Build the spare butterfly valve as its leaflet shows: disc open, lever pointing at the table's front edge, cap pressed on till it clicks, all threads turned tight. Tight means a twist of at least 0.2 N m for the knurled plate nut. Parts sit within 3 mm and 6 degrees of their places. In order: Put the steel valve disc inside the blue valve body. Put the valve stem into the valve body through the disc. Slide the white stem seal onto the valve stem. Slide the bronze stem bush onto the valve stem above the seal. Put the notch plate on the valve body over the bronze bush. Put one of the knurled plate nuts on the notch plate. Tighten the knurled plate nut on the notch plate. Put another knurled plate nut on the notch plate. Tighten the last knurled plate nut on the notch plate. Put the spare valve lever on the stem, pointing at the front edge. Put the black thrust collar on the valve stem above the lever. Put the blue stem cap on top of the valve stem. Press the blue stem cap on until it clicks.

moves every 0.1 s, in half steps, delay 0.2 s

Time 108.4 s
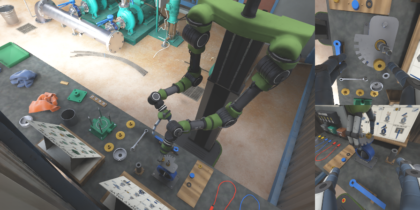C552 R522792421500557418400501500126t500425645i512574647m488574647e576758516 L523796382500600500443500418096t500557645i512444647m488444647e614752426

L500500512
L495500525
L499500536
L505498542
L514498543
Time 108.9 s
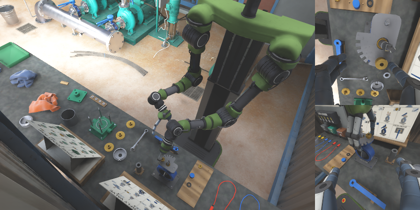C552 R522792421500557418400501500126t500425645i512574647m488574647e576758516 L522796384500600500443500418096t500557645i512444647m488444647e614752427

L521498540
L530500532
L539500523t500495501
L545500506
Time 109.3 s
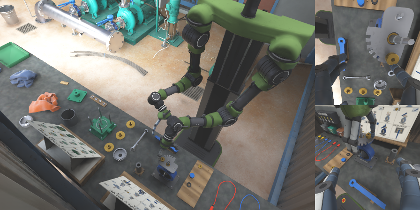C552 R522792421500557418400501500126t500425645i512574647m488574647e576758516 L523796391499600500442499418100t500561644i512444647m488444647e616753429

L549500490t500494502
L543500472
L531502462
L509500459
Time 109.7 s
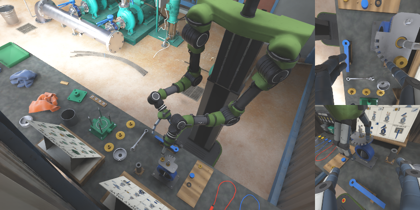C552 R522791421500557418400501500126t500425645i512574647m488574647e576758516 L529796393500600500441499419093t500554646i512444647m488444647e621755431

L493500463t500503499
L478498471t500506499
L467498480t500508498
L461498495t500509498
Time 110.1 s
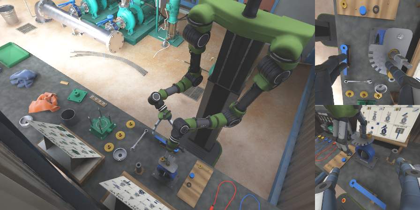C552 R523792420500557418400501500126t500425645i512574647m488574647e575758516 L531796386500600500443500418090t500551647i512444647m488444647e622755430

L457496510t500509498
L463496527t500505499
L475496538
L493498543t500498500
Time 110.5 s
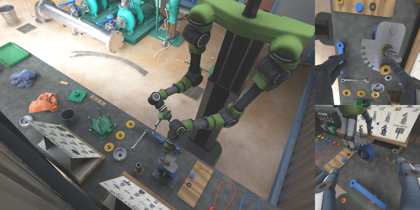C552 R523792420500557418400500500126t500425645i512574647m488574647e575758516 L527796384500600500444500417099t500560645i512444647m488444647e617753428

L511498539t500497501
L526500531t500495501
L537500521t500493502
L543500507t500491502
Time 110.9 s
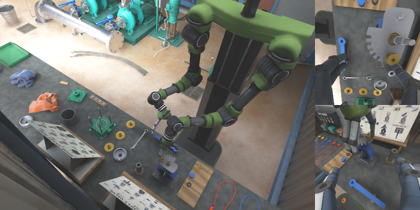C552 R522792421500557418400501500126t500425645i512574647m488574647e576758516 L524796391500600500442500418103t500564644i512444647m488444647e616753429

L547500492t500491502
L543502472t500493501
L533502461
L511500458t500501500
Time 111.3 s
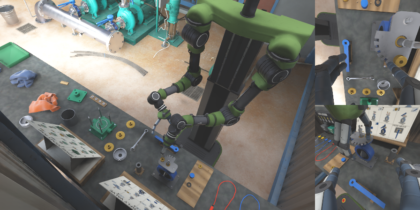C552 R522792421500557418400501500126t500425645i512574647m488574647e576758516 L529796393500600499441499419093t500554646i512444647m488444647e621755431

L493500463t500503500
L478498471t500505499
L467498482t500507499
L461498495t500509499
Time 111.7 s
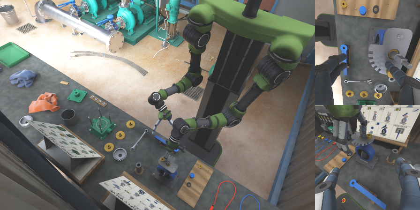C552 R523791420500557418400500500126t500425645i512574647m488574647e575758516 L531796386500600500443500418089t500550646i512444647m488444647e622755430

L457496510t500509499
L461498527t500506499
L475498538
L493498543t500499500
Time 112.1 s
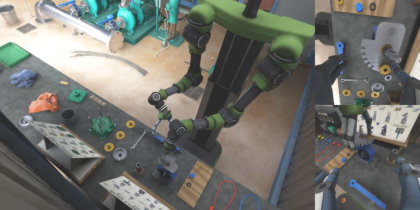C552 R523792420500557418400500500126t500425645i512574647m488574647e575758516 L526796385500600500444500417099t500560645i512444647m488444647e617753428

L511498541t500497500
L526498533t500496500
L537498521t500493501
L543498507t500492502
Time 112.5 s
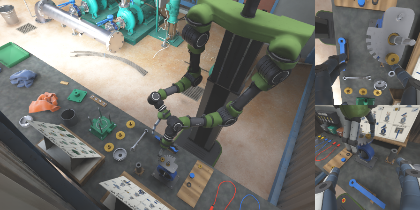C552 R522792421500557418400501500126t500425645i512574647m488574647e576758516 L524796391500600500442500418103t500564644i512444647m488444647e616753429

L547500490t500492502
L543500472t500494501
L533502461t500499500
L511500458
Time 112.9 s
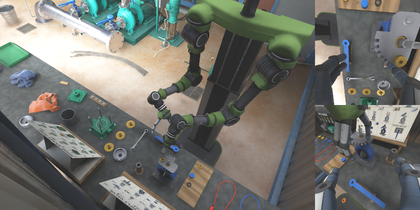C552 R522792421500557418400501501126t500425645i512574647m488574647e576758516 L528796394499600500441499420094t500555646i512444647m488444647e621755431

L493500463t500503500
L476498471t500505499
L467498480t500507499
L462498489t500508499
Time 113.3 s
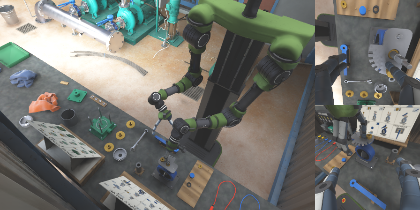C552 R523792420500557418400500500126t500425645i512574647m488574647e575758516 L531796386500600500443500418090t500551646i512444647m488444647e622755430

L459496493t500509499
L465498494
L475496491
Lt500499500
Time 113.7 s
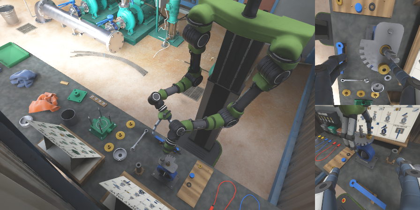C552 R523792420500557418400501500126t500425645i512574647m488574647e575758516 L526796384500600500443500418098t500559645i512444647m488444647e617753427

L497498494t500497500
L502498498
hold
hold
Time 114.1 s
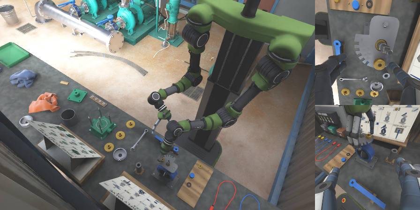C552 R522792421500557418400501500126t500425645i512574647m488574647e575758516 L523796383500600500442500418097t500558645i512444647m488444647e614752426

hold
hold
hold
L495498527
L491498552
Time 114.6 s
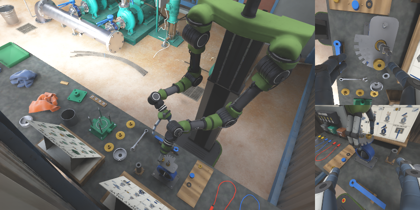C552 R522792421500557418400501500126t500425645i512574647m488574647e576758516 L523796382500600500442500418096t500557645i512444647m488444647e614752426

L499498559
L515498551
L529498535
L537500523t500499501
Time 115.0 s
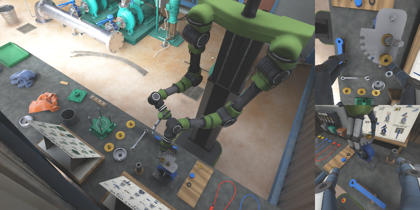C552 R523792421500557418400501500126t500425645i512574647m488574647e576758516 L522796387500600500442500418096t500557645i512444647m488444647e614752428

L542500511
L544500498t500497501
L544502482
L540502469
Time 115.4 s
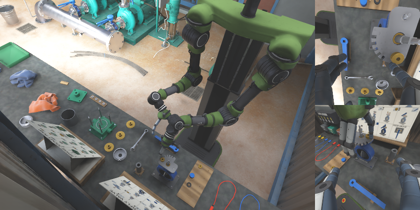C552 R522792421500557418400501500126t500425645i512574647m488574647e576758516 L525796393499600500441499419098t500559645i512444647m488444647e619754431

L525502460
L507500459t500503499
L489500463t500505499
L478498471t500507499
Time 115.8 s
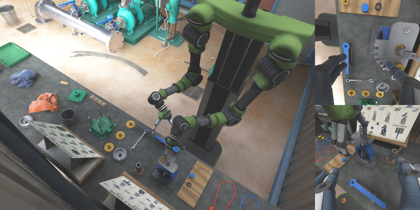C552 R523791421500557418400501500126t500425645i512574647m488574647e575758516 L531796391500600500442500419092t500553646i512444647m488444647e623756431

L467498482t500508499
L461496493t500509499
L459496509t500508499
L465496523t500504499
